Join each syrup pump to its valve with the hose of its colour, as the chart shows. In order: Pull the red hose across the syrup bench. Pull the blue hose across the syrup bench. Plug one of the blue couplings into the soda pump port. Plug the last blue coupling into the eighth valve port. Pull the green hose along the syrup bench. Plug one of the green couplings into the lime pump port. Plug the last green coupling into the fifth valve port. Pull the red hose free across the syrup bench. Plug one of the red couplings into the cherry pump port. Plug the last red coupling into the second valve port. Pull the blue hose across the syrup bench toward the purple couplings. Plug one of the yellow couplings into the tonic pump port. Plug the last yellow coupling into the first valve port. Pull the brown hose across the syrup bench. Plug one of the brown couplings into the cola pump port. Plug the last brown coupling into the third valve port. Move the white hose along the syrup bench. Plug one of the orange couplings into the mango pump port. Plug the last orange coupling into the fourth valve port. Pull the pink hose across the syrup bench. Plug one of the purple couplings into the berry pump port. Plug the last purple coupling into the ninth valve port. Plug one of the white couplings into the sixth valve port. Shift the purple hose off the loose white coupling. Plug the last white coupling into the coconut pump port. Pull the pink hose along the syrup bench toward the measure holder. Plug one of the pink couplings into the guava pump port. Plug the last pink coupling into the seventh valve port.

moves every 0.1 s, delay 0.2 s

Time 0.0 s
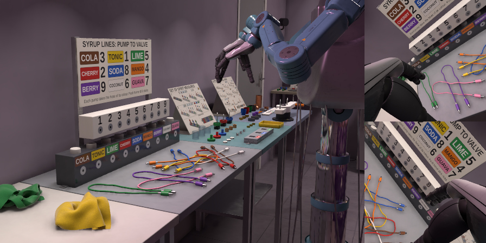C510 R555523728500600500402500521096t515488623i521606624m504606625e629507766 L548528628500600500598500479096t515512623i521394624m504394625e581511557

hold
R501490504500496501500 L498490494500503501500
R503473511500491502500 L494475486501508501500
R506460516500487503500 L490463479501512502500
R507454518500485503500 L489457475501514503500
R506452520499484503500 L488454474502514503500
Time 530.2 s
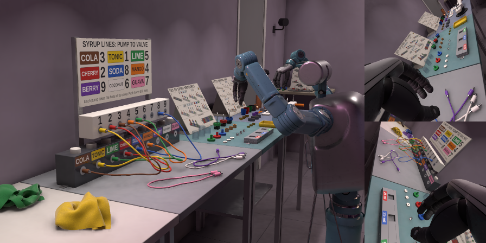C510 R644556858485598488413481455024t515527624i524567626m506566625e712570867 L561555691500598519516519403025t515473624i524433626m506433625e598565627

B503519500
B505527500
B506533499
B507540499
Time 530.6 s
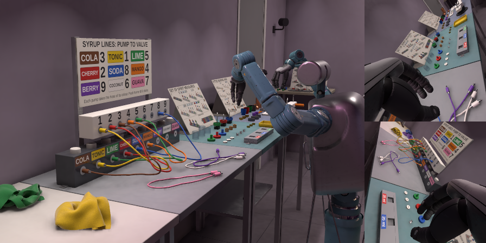C510 R639556852484598488413481455024t515527624i524567626m506566625e707570861 L556555685500598519516519403025t515473624i524433626m506433625e593565620

B508546499
B509551499
B510555500
B511560500
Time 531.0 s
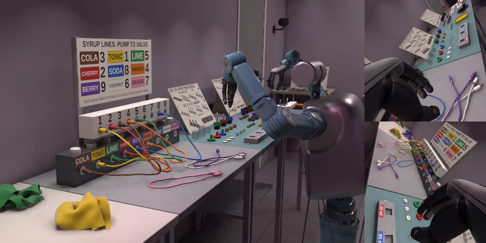C510 R627556835485598488413481455024t515527624i524567626m506566625e695570845 L544555669500598519516519403025t515473624i524433626m506433625e581565605

B511563499
B511566499
B512568499
B512568499
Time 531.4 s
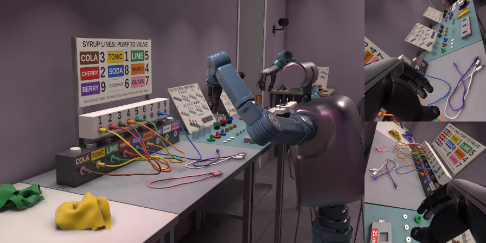C510 R611556813485598488413481455024t515527624i524567626m506566625e679570822 L527555647500598519516519403025t515473624i524433626m506433625e563565582

B512568499
B512568499
B512567499
B511564499
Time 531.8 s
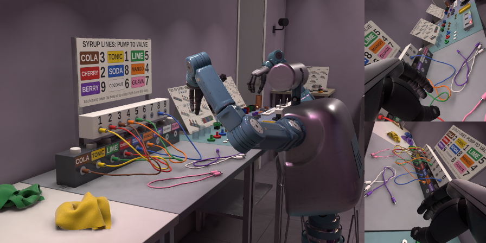C510 R592556788484598488413481456024t515527624i524567626m506566625e660570797 L508555622500598519515519403025t515473624i524433626m506433625e544565558

B511561499
B510557499
B509552499
B508547500
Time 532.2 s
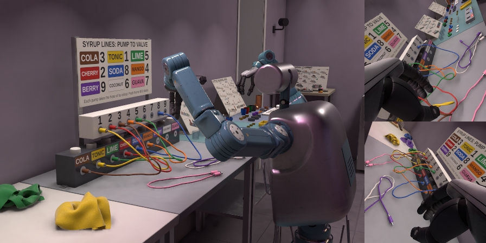C510 R576556766485598488412481456024t515527624i524567626m506566625e644570775 L491555600500598519515519403025t515473624i524433626m506433625e527565536

B508541500
B507535500
B505529499
B503522499
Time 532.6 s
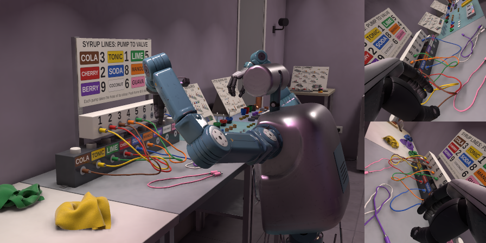C510 R564556751485598488412481456024t515527624i524567626m506566625e632570760 L479555585500598519515519403025t515473624i524433626m506433625e515565521

B502514500
B501506500
hold
hold
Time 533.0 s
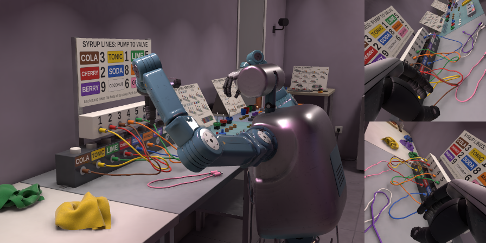C510 R560555745485598488412481456024t515527624i524567626m506566625e628570754 L475555580500598520515519403025t515473624i524433626m506433625e511565515

hold
hold
hold
hold
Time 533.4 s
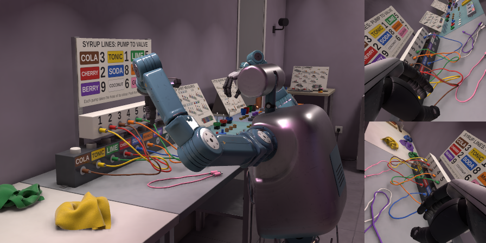C510 R560556746484598488412481456024t515527624i524567626m506566625e628570754 L475555580500598519515519403025t515473624i524433626m506433625e511565515

R495515500501503500500
R490530501502506499500
R487541502503509498500
R485545502504512497500
R485547501505514497500
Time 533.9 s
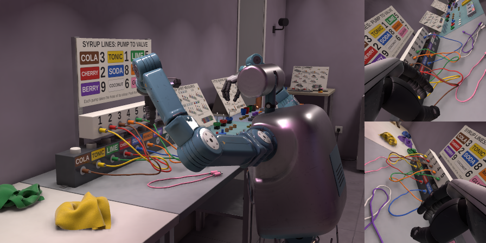C510 R558564746485598491410483461024t515527624i524567626m506566625e635572753 L475555580500598519515519403025t515473624i524433626m506433625e511565515

R484548501505515497500
R484548501505516496500
R483547501505516496500
R484545502504515496500
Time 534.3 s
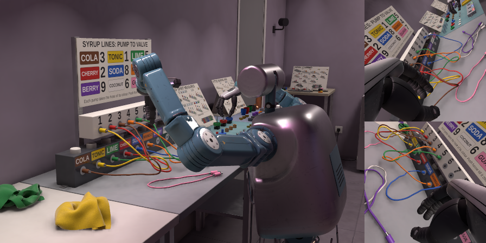C510 R551584747489599501403490480024t515527624i524567626m506566625e641574751 L475555580500598519515519403025t515473624i524433626m506433625e511565515

R486541502504513496500
R489535501503511497500
R492527500502508498500
R496515500
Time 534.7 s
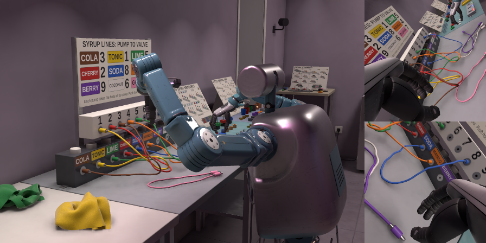C510 R545603748497600508400497500024t515527624i524567626m506566625e639576752 L475555580500598519515519403025t515473624i524433626m506433625e511565515

R499505500
hold
hold
R501516500501501500500
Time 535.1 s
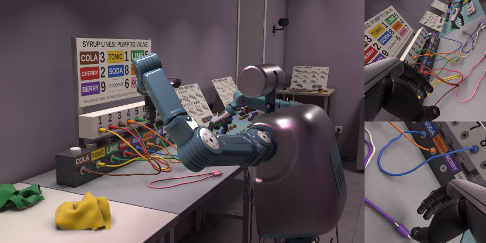C510 R544608748499600510400498505024t515527624i524567626m506566625e638577752 L475555580500598519515519403025t515473624i524433626m506433625e511565515

R501530500502502500500
R501533500502502500500
R500527500
R500519500
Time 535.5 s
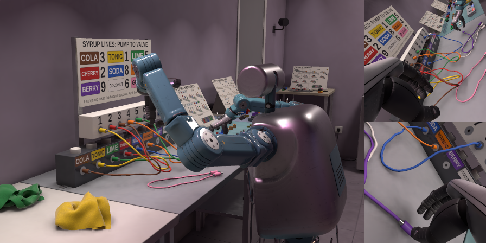C510 R544616748499599511400498507024t515527624i524567626m506566625e640577751 L475555580500598519515519403025t515473624i524433626m506433625e511565515

R501511500
R500505500
hold
hold
